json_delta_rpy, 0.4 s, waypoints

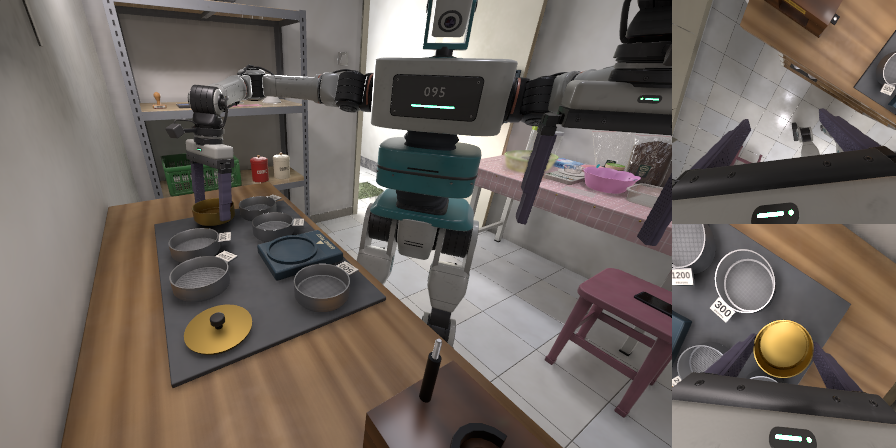R 417 -476 56, 13 -3 -99, -27 -96 0, 100. L 505 245 212, 0 0 -100, 0 -100 0, 128. Base. Camera 955 74 384, -83 -32 -46, -37 93 2

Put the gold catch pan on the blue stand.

{"right": {"position": {"x": 20.2, "y": 83.6, "z": 40.0}, "rotation": {"roll": -0.2, "pitch": -0.2, "yaw": 0.2}, "grip": 0.71}, "left": {"position": {"x": 0.3, "y": 0.4, "z": -1.0}}, "base": {"forward": -0.2, "left": 0.0, "turn_left": 0.0}}
